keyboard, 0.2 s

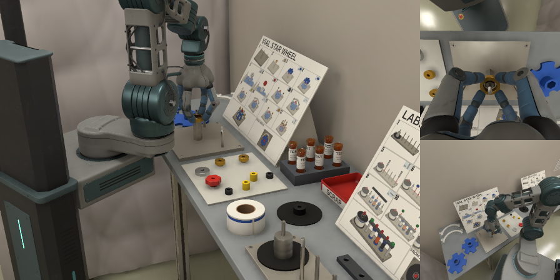R -61 595 1560, 0 100 0, 44 0 90, 38, tips 0 -28 156, 28 0 156, 0 28 156, -28 0 156. Base. Camera 687, -1 40 92, 100 4 0

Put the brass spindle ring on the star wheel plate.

> f8 s1 x15
